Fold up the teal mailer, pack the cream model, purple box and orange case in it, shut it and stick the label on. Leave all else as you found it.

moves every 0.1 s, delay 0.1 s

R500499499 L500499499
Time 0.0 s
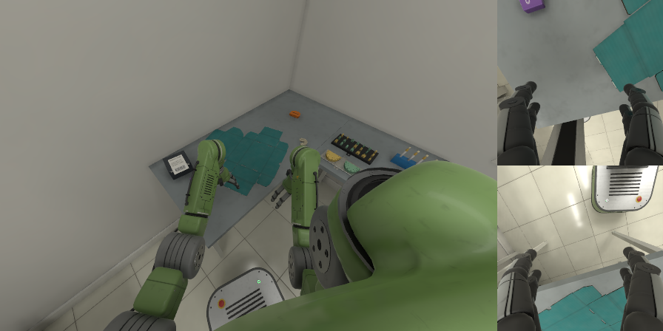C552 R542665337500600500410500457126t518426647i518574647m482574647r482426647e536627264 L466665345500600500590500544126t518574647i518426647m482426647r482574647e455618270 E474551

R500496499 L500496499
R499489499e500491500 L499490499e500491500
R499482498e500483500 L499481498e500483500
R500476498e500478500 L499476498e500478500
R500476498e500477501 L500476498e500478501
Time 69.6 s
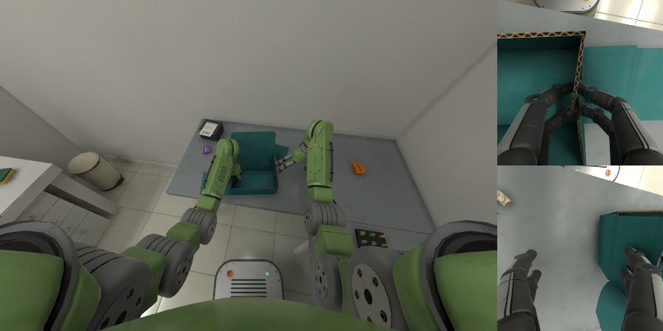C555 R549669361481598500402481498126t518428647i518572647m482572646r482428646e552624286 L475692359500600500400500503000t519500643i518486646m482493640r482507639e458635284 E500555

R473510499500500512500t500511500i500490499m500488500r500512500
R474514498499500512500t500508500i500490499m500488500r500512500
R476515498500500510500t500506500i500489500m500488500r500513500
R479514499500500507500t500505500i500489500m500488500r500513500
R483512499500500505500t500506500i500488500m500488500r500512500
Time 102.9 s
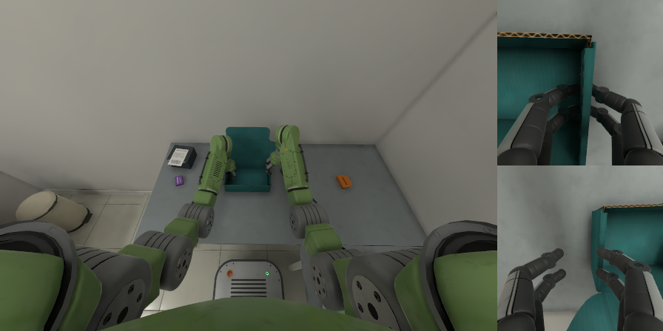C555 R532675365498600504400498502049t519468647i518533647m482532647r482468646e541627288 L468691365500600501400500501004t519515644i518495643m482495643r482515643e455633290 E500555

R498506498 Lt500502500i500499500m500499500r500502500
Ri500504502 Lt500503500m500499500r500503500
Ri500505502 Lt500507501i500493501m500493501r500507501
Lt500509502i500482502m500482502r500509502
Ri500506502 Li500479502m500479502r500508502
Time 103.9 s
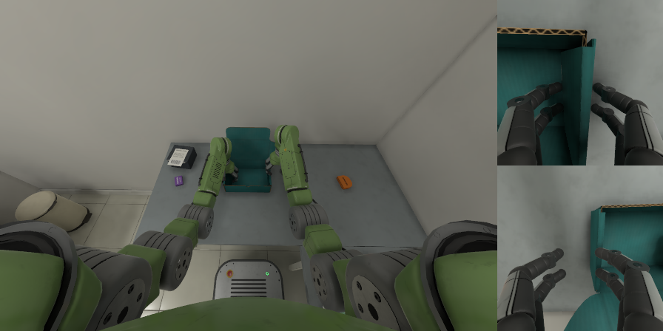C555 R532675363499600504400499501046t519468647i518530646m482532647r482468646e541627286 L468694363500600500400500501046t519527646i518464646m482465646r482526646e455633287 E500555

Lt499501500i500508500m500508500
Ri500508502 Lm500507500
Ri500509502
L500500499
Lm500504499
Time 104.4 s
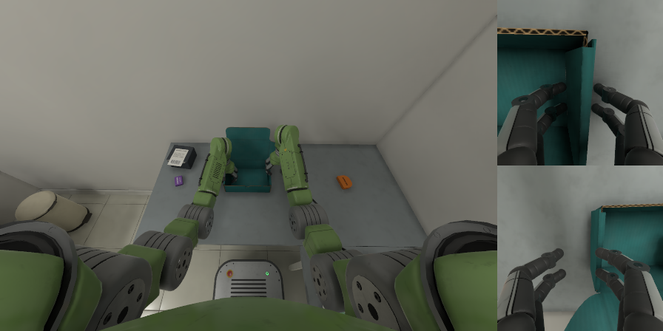C555 R532675363499600504400499501047t519468647i518531646m482532647r482468646e541627286 L468694363500600500400500501040t518527646i518471646m482472647r482527647e455633287 E500555

hold
Ri500509502 L499500499
hold
Ri500510502 Lm500502499
hold
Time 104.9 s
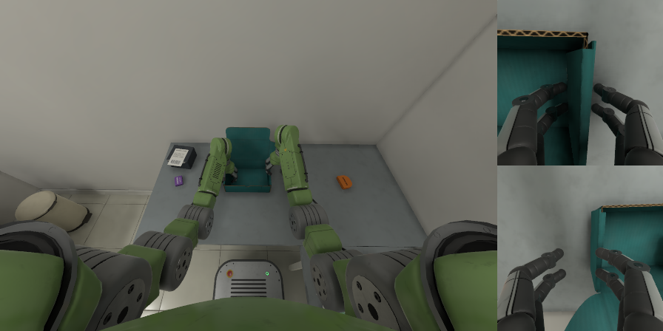C555 R532675363499600504400499501047t519468647i518531646m482532647r482468646e541627286 L468694363500600500400500501040t518528646i518472646m482474647r482527647e455633287 E500555

Rt500494500i500516502m500505500r500494500 L500498497501500499500t500495500i500505500m500501500r500495500
R500506498t500489500i500524501m500511500r500489500 L501495494502500497500t500489500i500510500m500500501r500489500
Rt500484500i500532499m500516500r500484500 L501494489502500496500t500489500i500511500m500499500r500489500
R500505498t500483500i500540496m500518500r500482500 L500495485503500495500t500496500i500499500r500495500
R500505497t500487500i500539495m500514500r500485500 L501497482503500494500t500494498i500506498m500510498r500490497
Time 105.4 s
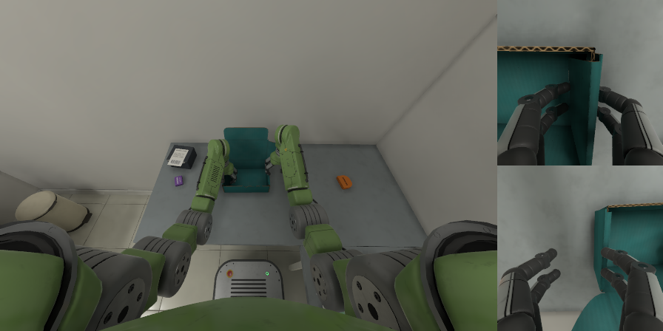C555 R533675364499600504400499501076t519452647i518545646m482547647r482454647e542627286 L468692359505600503400505501026t518521647i518479647m482473647r482522648e453637281 E500555

Ri500536494r500491500 L501498481503501493500t500482492i500522490m500527490r500472487
R498493499i500498501 L500499485503501495500t500474486i500540479m500540480r500462477
R495481498501500500500i500483504 L500499492t500477487i500537478m500535480r500465478
R486476499502500502500i500480504 L500498497500500499500t501485492i500525487m500525487r500476486
R474479502502499504500 Lt501488494i500521489m500522489r500480489
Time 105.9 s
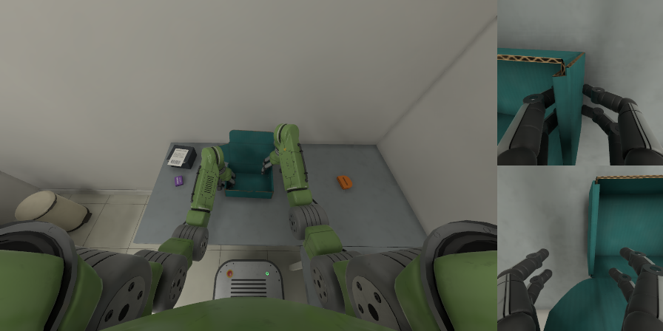C555 R531672363499600504400499501103t519445647i518564646m482555647r482445647e541627285 L469692354512599507401512502003t518508642i518489642m482489642r482508642e452640273 E500555

R463487506502499506500 L500500500t500490495i500519491m500519491r500482491
R455494509502499508500 Lt500491496i500517492m500518492r500483492
R451499509502500509500 Lt500492496i500516492m500516492r500484492
R450500509503500509500 Li500515493m500515493r500485492
R452501508503499508500 Lt500493497i500514494m500514494r500486493
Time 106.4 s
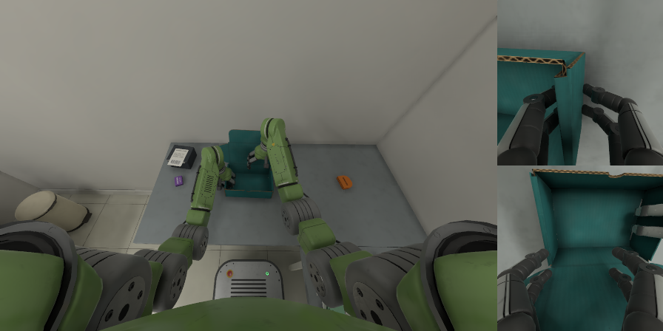C555 R509668367487599507401487500095t519445647i518556646m482555647r482445647e536625289 L469692353512599506401512502004t518509642i518489643m482488643r482508642e452640273 E500555

R455503507502499506500 Li500513494r500487494
R459504506501500504500 Lt500494497m500513494
R462506505 Li500512495m500512494r500487494
R468511503 Lt500495498m500511495r500487494
R478517501 Li500511495r500487494
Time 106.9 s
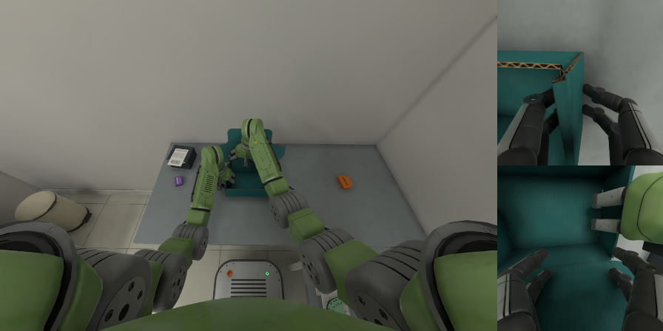C555 R487670370480598509402480499095t519445647i518556646m482555647r482444647e528623293 L469692354512599506401512502004t518509642i518489643m482489643r482509643e452640273 E500555

R489516500 Lm500510495
R497508500r500501500 Lt500496498
Li500510496m500509496r500487493
Rr500503501
R501504498r500504501
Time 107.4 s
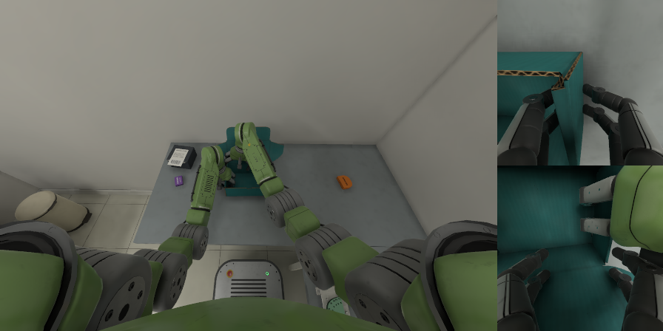C555 R482674372481598510402481500095t519445647i518556646m482555647r482442646e524622295 L468692354512599506401512502005t518509642i518489643m482489643r482510644e452640274 E500555

R501504496499501502500t500505500i500494500m500495500r500508501 L500500499502500500500
R500504492497504503500t500510500i500488500m500489500r500513501 L500501499503500500500r500486493
R499504489496507503500t500511500i500488500m500489500r500514501 L500501498504501500500
R499499489497508502500i500494500m500495500r500505500 L501501498504501500500
R500499488497508502500i500496500m500496500r500504500 L501500498504500500500m500510495
R500500488497507502500t499500500i500488499m500488499r500512499 L500501497504500500500
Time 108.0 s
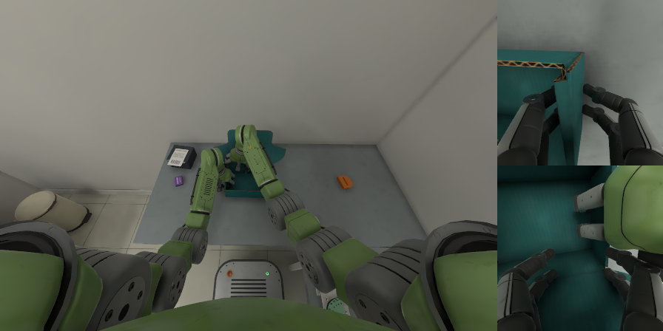C556 R482675368479597508403479509073t519456647i518545646m482545647r482455647e525624292 L469692353512599510401512503005t518510643i518489643m482489643r482509643e452641270 E500555

R500500490497507501500t500513499i500470495m500470495r500530495 L500501497504500500500
R499501490497507501500t500499500i500501500m500501500r500499500 L500501498503500500500t500495498i500510496m500511495
R499502493498505501500t500499500m500509501r500491501 L500502499503500500500
R500504497t500494500 L500502499504500500500
R501504498 L501501498
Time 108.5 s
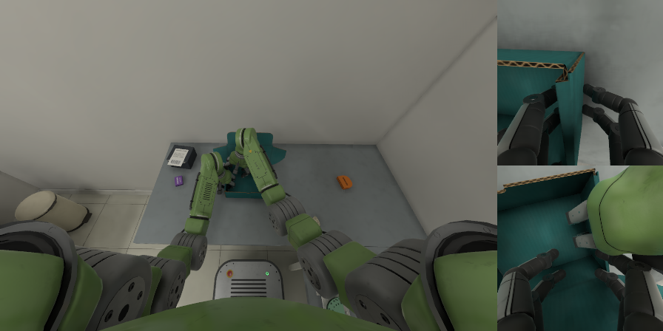C555 R481676363478597506405477522061t518459647i518535646m482536646r482464646e526626289 L468693353512598516401512503005t518510643i518489643m482489643r482509643e451642267 E500555

hold
Ri500505501 L501499499
R500501499 Lm500510495
Ri500505501
Li500509497
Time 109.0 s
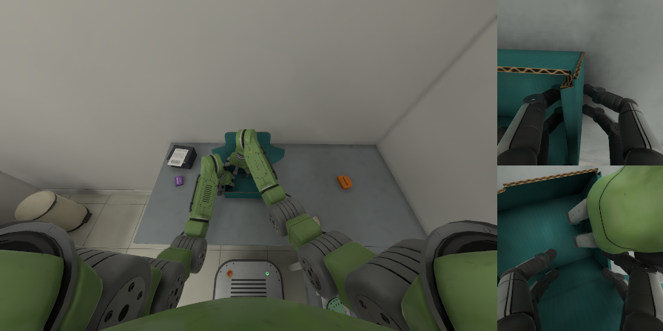C555 R481677363478597506405477522068t518457647i518541646m482542647r482457647e526627289 L468694353512598518401512503005t518510643i518489643m482489643r482510643e451643266 E500555

Ri500504500 Lt500499500i500493498m500492498r500499500
Lt500499500m500493498
Ri500504500 Lt500500499i500493498m500493498
L501499499501500500500t500500499i500493498m500490500r500499499
Li500492498m500494501
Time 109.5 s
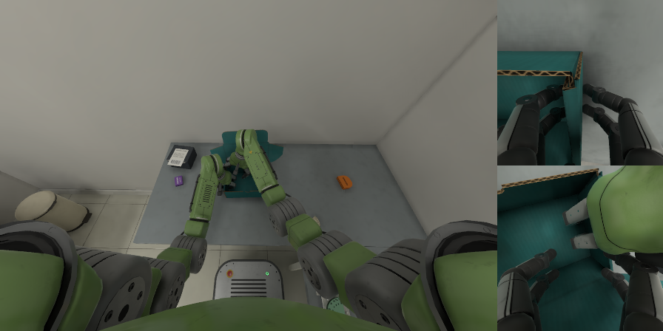C555 R481677363478597506405477522070t518457647i518543647m482542647r482457647e526627289 L469694353512598518401512503012t518510643i518482641m482483641r482511644e451643265 E500555

Li500491499
hold
L500499499i500503503m500501501
Lm500503502
Li500504502m500505502
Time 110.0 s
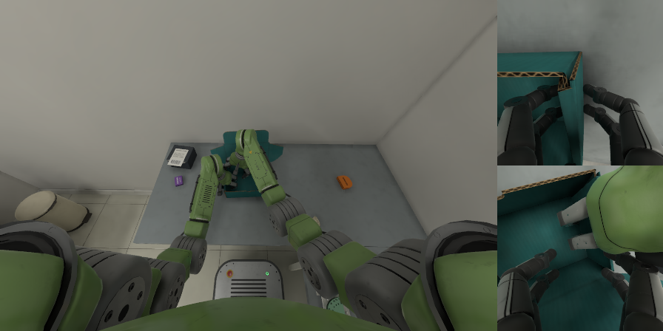C555 R481677363478597506405477522070t518457647i518544647m482542647r482457647e526627289 L469694353512597519401512503023t518511642i518472640m482476642r482512644e451643265 E500555

Li500506500m500504501
Ri500502500 Li500506499m500501499
Li500506498m500499497
hold
hold
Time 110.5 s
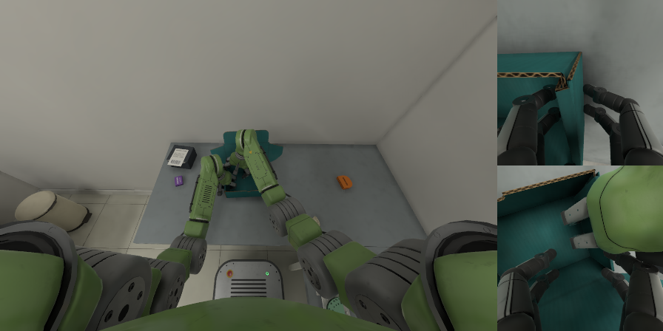C555 R481677363478597506405477522070t518457647i518543646m482542647r482457647e526627289 L468694353512597519401512503017t518511642i518478642m482480643r482512644e451643265 E500555

hold
R500498499
R499496500
R497496500i500502501
R497498500i500500501 Li500496500m500500501
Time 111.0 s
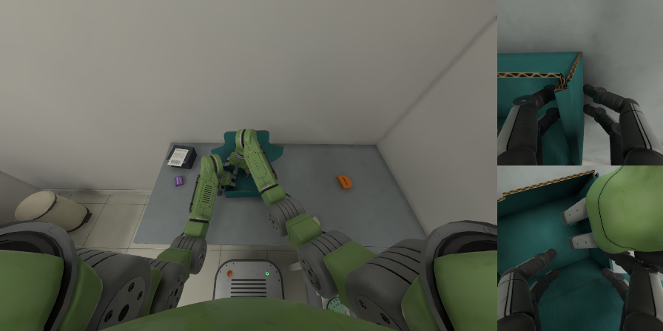C555 R481677363478597506405477522071t518457647i518544647m482542647r482457647e526626289 L468694353512597519401512503015t518511642i518479642m482478641r482512644e451643265 E500555

R498502500500501500500i500498500 Li500494500
R500504500 Li500492501
R501505499500500500500
R502505499 Li500500501m500501501
R502507499 Li500504500
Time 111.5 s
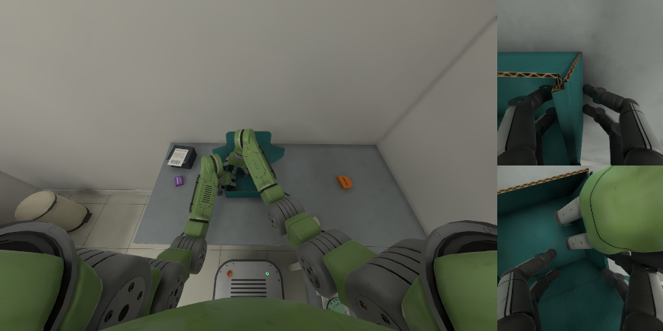C555 R480678364478597506405477523070t518457647i518543647m482543646r482457647e525626290 L469694353512597519401512503022t518510642i518472642m482477642r482511644e451643265 E500555

R502508499 Lm500502501
Lm500503500
Lm500503499
Lm500503497
R501506499 Lm500502497
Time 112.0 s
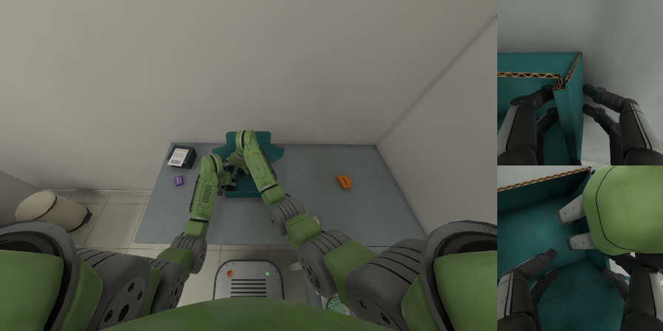C555 R480678364476597507406475522071t518457647i518544647m482544646r482457647e526627290 L468694353512597519401512503019t518510642i518475642m482478643r482511644e451643266 E500555

Ri500498500 Lm500500497
Li500507502m500507502
Rm500499502 Li500512498m500509500
Li500514496m500509500
Li500516494r500497499
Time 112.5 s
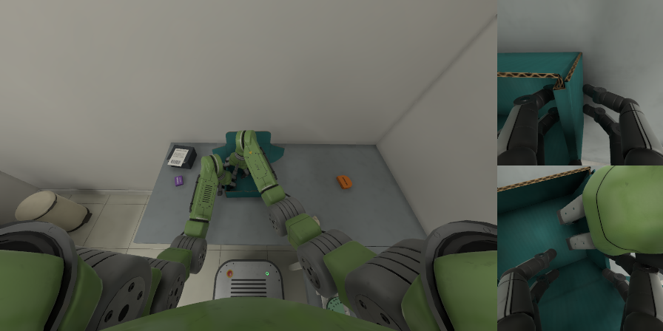C555 R480678364476597507406475522071t518457647i518544647m482544646r482457647e526627290 L469694353512597519401512503016t518511642i518479644m482481643r482512644e451643266 E500555

Ri500497500m500498501 Lt500498499i500515493m500505499r500495498
Rm500498501 Li500515493m500503499r500495498
Li500515493m500502500
Ri500496500 Li500515493r500496499
hold
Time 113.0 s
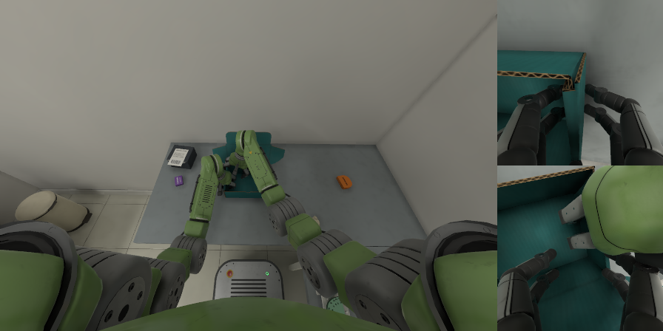C555 R480678364476597507406475522071t518457647i518544647m482544646r482457647e526627290 L468694353512597519401512503012t518513643i518484642m482484642r482513644e451643266 E500555

hold
Ri500495500
Lt500500501i500503501m500504500r500493498
Rm500498501 Lt500489496i500518494m500520493r500477489
Lt500478489i500532483m500533482r500464478
Ri500495500 Lt500478488i500534481m500533481r500464477
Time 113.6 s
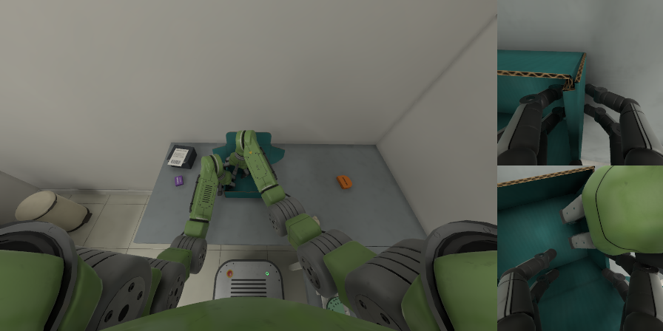C555 R480678364476597507406475522070t518457647i518543647m482543646r482457647e526627290 L468694353512597519401511503004t518509642i518489642m482490642r482509643e451643266 E500555

Rm500498502 Lt500482490i500529483m500528484
Lr500468479
R502506499
R502506499m500499501 Lm500528483
R501505499 Li500529482
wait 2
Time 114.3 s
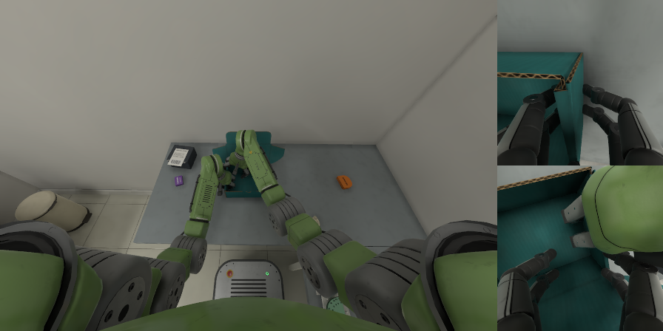C555 R480678364476597507406475522069t518457647i518542647m482542647r482457647e526627290 L468694353512597519401512503003t518508642i518489642m482490642r482509643e451643266 E500555

R502504498m500500501
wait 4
Ri500497499
hold
L501499500
R501504499 L502499500
Ri500498500m500501500
Rm500501500
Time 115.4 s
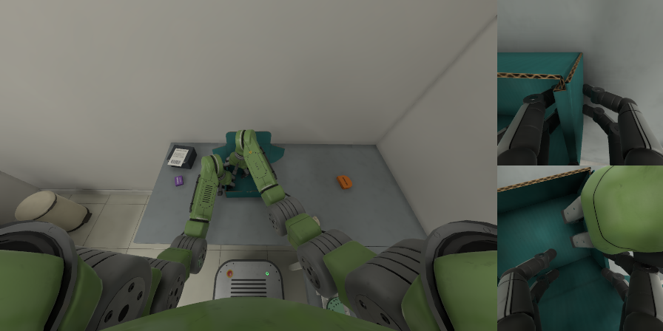C555 R480678364477597507406476522069t518457647i518542646m482543647r482457647e526627290 L469694353512597519401511503003t518508642i518489642m482490642r482509643e451643266 E500555

Ri500499501
Li500530481r500468480
R502502498
R502499498i500499501
R502499499
R503499499
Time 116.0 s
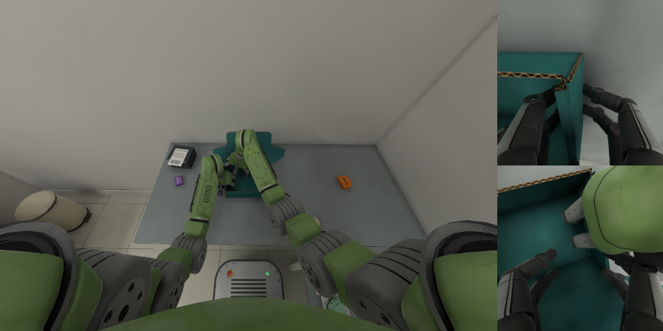C555 R481678364477597506405477522070t518457647i518543647m482543647r482457647e526627290 L469694353512597519401512503003t518508642i518489642m482490642r482509643e451643265 E500555

R503501499
R502504499 L500499498
R501506498m500499500
R501509498i500497500
R501511498m500499500
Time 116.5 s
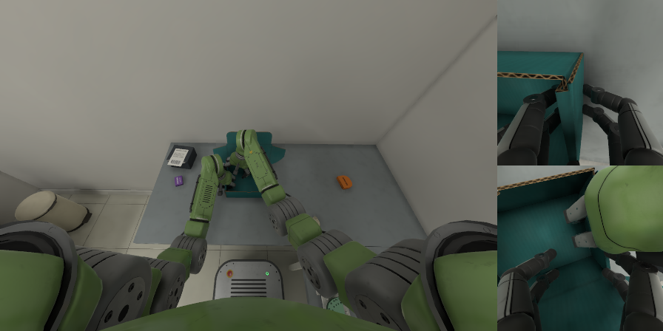C555 R481678364477597507406476522071t518457647i518544647m482543646r482457647e526627290 L469694353512597519401511503003t518509642i518489642m482490642r482509643e451643266 E500555

R501513498
R501514498i500496500
R501515498i500496500
R502515498
R502515498i500495500m500498502
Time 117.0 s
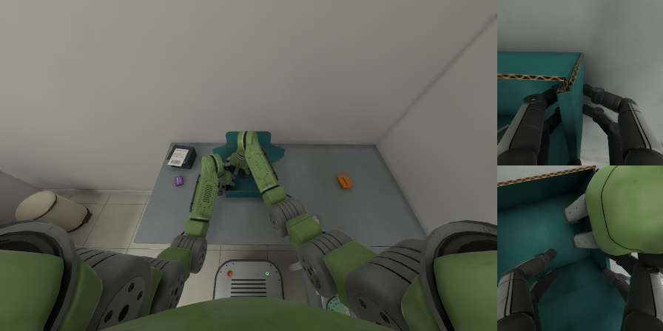C555 R480679365474596508406473521071t518457647i518545646m482544645r482457647e526627290 L469694354512597519401511503003t518508642i518489642m482490642r482509644e451643266 E500555

Rm500498503
Ri500494500
hold
R501510498i500494501m500498503 Lt501483491i500530480
R501504498i500493501
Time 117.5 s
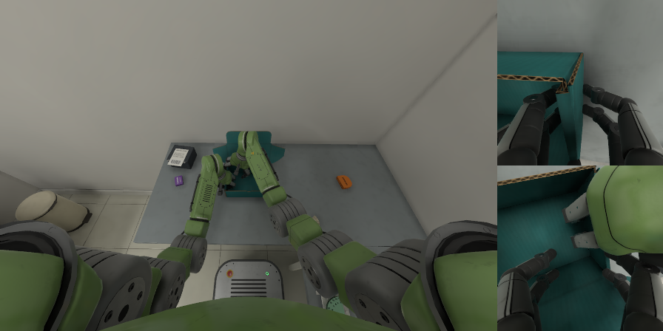C555 R480679365474596508406473521071t518457647i518544646m482544645r482457647e527628290 L469694354512597519401511503003t518508642i518489642m482490643r482509644e451643267 E500555

R501499499m500498503
R501495499
R501494499i500493500
R502495498m500501500 Lr500469481
R502499498m500501499
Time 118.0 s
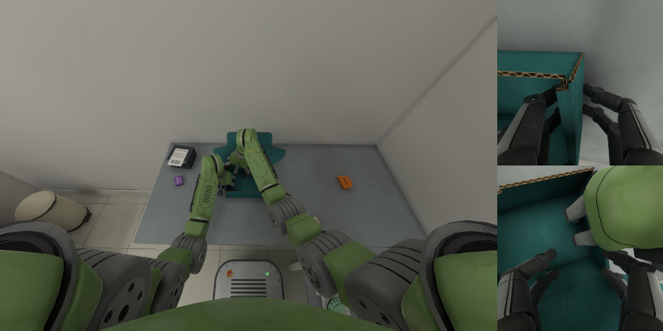C555 R481677364477597506405477522066t518457647i518539647m482542648r482457647e526626289 L469694353512597519401511503003t519509642i518490642m482490642r482509643e451643265 E500555

R501502499i500502500m500501498
R501504499i500504500
R501506499i500505500
R502508499i500506500
R502508499
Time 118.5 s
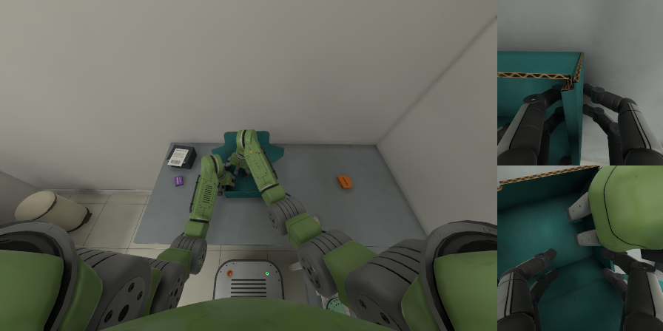C555 R482679364478597506405477522067t518457647i518540647m482543647r482457647e526627290 L469694353512597519401512503003t519509643i518490642m482491642r482509644e451643265 E500555

R501508499i500505500
R501507499i500505500
R501505499
R501502499 Lt500482489m500526484r500468479
hold
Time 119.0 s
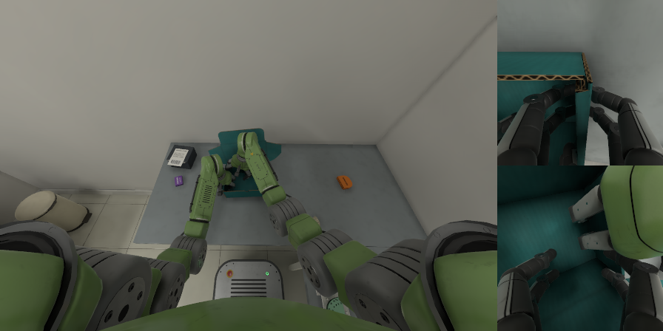C555 R482682364478597506405477522071t518457647i518544647m482543647r482457647e527627289 L469694353512597519401512503003t519509643i518490641m482491642r482510644e451643265 E500555

hold
R502498499
R503496500i500502500 L501499499500501502500
R504493500 L501499499500500503500
R504492499i500501500 L501499499500500503500
R503491498i500499500 L501499499500500502500
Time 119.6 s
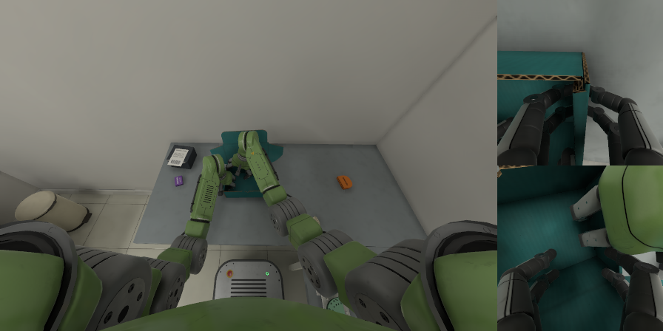C555 R484681364478597506405477522072t518457647i518545647m482543646r482457647e527627289 L469694353509598519400509503003t519509643i518490641m482491642r482510644e451643265 E500555

R502489499i500498500 L501499499500500502500
R500489499 L500500500500500502500
R499492499 L500500500500500502500
R499496499i500499500
hold
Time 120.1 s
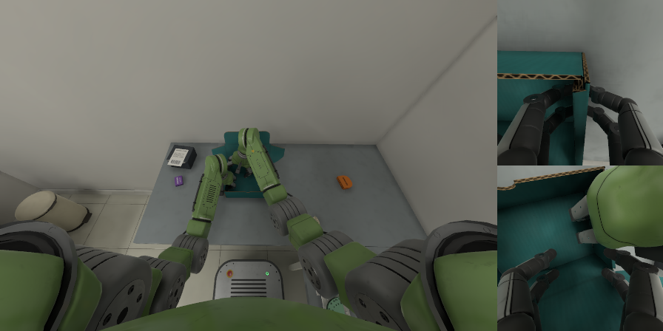C555 R484676364478597506405477522071t518457647i518544647m482543646r482457647e527627290 L469694353505598519400505503003t519509643i518490641m482491642r482510644e452643266 E500555

hold
Lt500499500i500511493m500507496r500489495
Lt500499500i500493498m500493498r500499500
Lt500499500
Lt500498499i500493498m500493498r500499500
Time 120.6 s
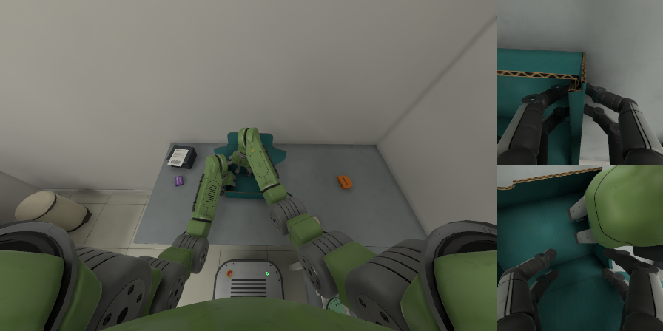C555 R484676364478597506405477522070t518457647i518543647m482543646r482457647e527626290 L469694353505598519400505503007t518510643i518487641m482487641r482510644e452643266 E500555

Li500493498m500493498
Li500492498m500492498
Li500491499m500491499
hold
hold
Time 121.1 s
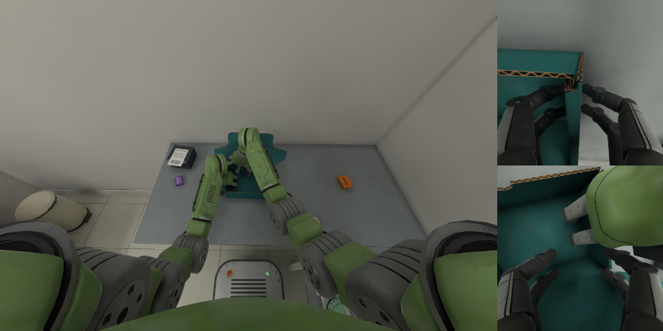C555 R484676364478597506405477522070t518457647i518543647m482543646r482457647e527626290 L469694353506598519400505503019t518509643i518475638m482475639r482509644e452643266 E500555

hold
hold
hold
R501500496498506502500 L500499499500500498500
R501501493497513505500 L500499499500500496500
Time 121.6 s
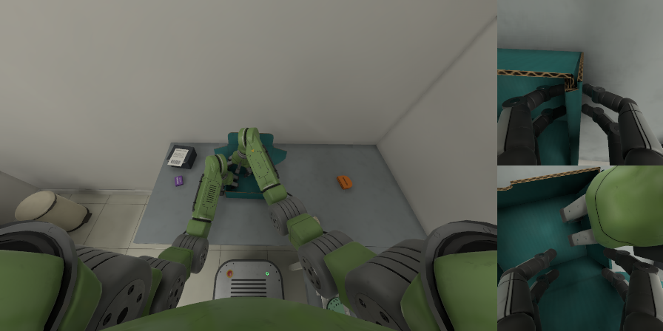C555 R484676364478597506405477523070t518457647i518543647m482543646r482457647e527626290 L469694353506598519400505503021t518509643i518472638m482472639r482509644e452643266 E500555

R500501491496516506500 L500499499500500495500
R499501492497514506500 L500499499500500495500
R497501494498509503500
R495501497 L500499499
R496502499
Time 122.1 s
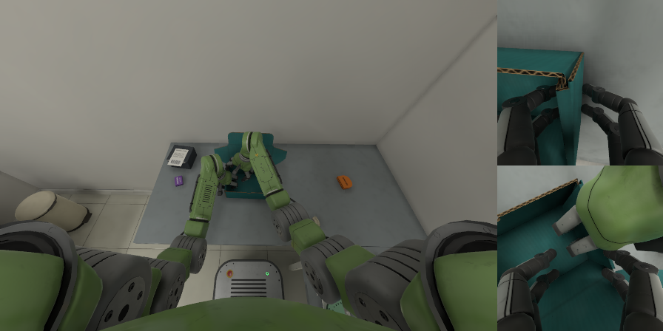C555 R482677361471596506415472544070t518457647i518543647m482543646r482457647e529630286 L469694353513597518401512503022t518509643i518472639m482472639r482509644e451643265 E500555

R499505500
R501506499
R502505499
R502504499
R501504499500500500500
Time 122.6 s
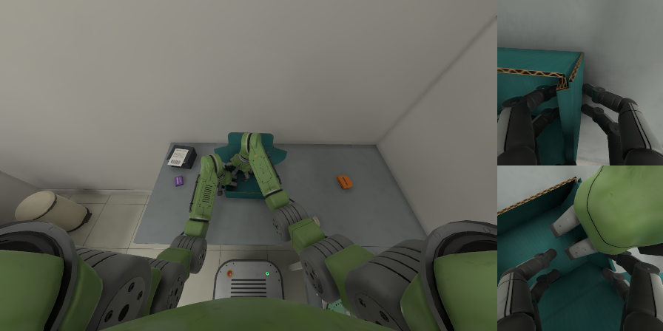C555 R482679361471595506415471544072t518457647i518545646m482543646r482457647e529630286 L469694353513597519401512503022t518510643i518472639m482472639r482509644e451643266 E500555

Ri500497501
R501503499i500496501
R501502499
R501498499i500495501
R501495499
R501495499i500495500
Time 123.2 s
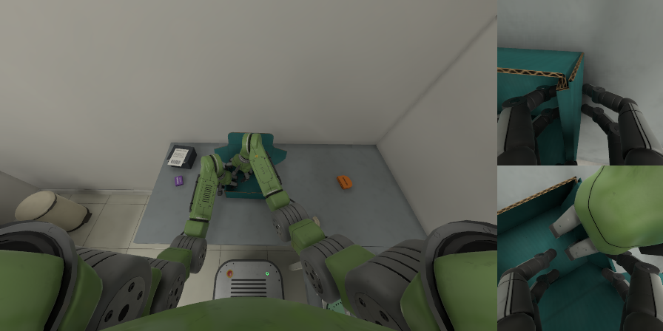C555 R482679361470595506415471544072t518457647i518545647m482543646r482457647e529630286 L469694353513597518401512503022t518510643i518472639m482472639r482509644e451643266 E500555

R501497499i500496500
R501500499i500499500
R501503499i500501500
R502505499
R502506499i500501500
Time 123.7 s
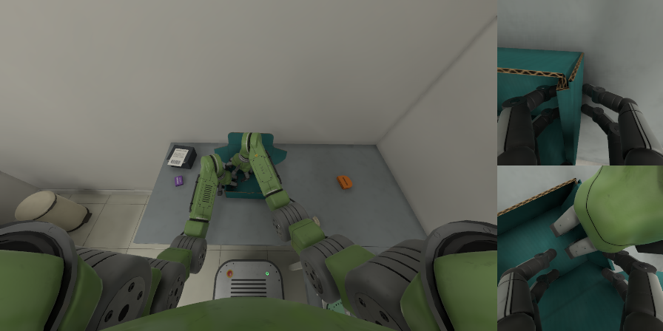C555 R482678361471595506415471544069t518457647i518542647m482543646r482457647e529630286 L469694353513597519401512503022t518509643i518472639m482472639r482509644e451643265 E500555

R502506499i500499500
hold
Ri500496500
Ri500495500
Ri500494500 Lt500508504i500493508m500496507r500502502
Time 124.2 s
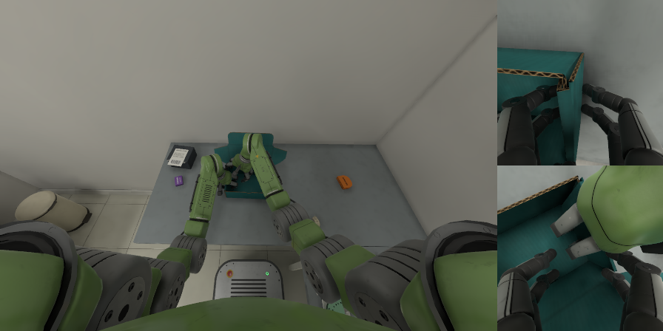C555 R482679361470595506415470544073t518457647i518546646m482543646r482457647e529630286 L469694353513597519401512503022t518509643i518472639m482472639r482509644e451643266 E500555

Lm500498507r500500502
Ri500493501 Lr500499502
Ri500493501 Lt500503501m500498502r500497501
Ri500492501 Lr500495500
Lt500499500m500500501r500497500
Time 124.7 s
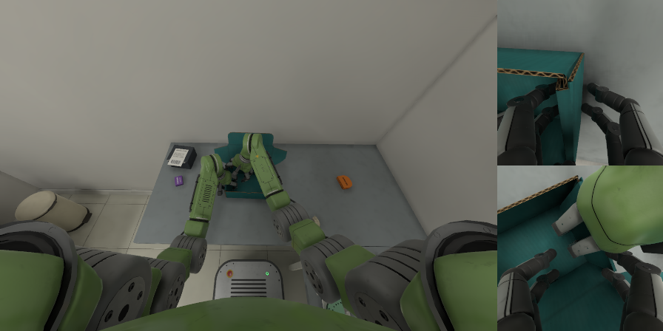C555 R482679361470595506415470544073t518457647i518546646m482543646r482457647e529630286 L469694353513597519401512503037t518518647i518465646m482467646r482509647e451643266 E500555

Ri500491501 Lt500488495i500518496m500518496r500484491
R502504499 Lt500477489i500535489m500536488r500470480
Ri500491501 Lt500472484i500544481m500545479r500461470
Lt500482489i500531485m500533483r500469476
Lt500487492i500526487
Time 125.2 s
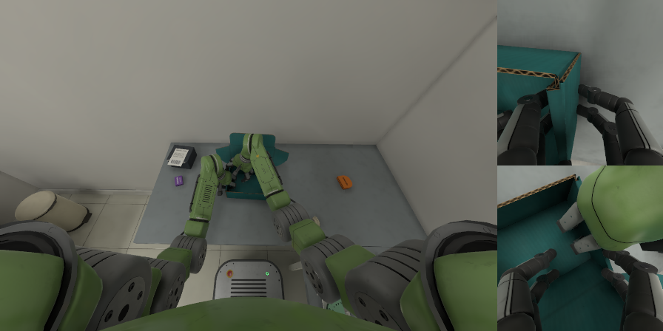C555 R483679361470595506415470544069t518457647i518542647m482542646r482457647e530630286 L469694353513597518401512503003t518502640i518483643m482481644r482500642e451643266 E500555

Lm500531484
R500503498i500494501
hold
Ri500495501
Rm500501500
Ri500496500
R500503498
hold
Ri500497500
hold
Ri500498500
Rm500502500
hold
Ri500498501m500502501
hold
Ri500499501m500502501
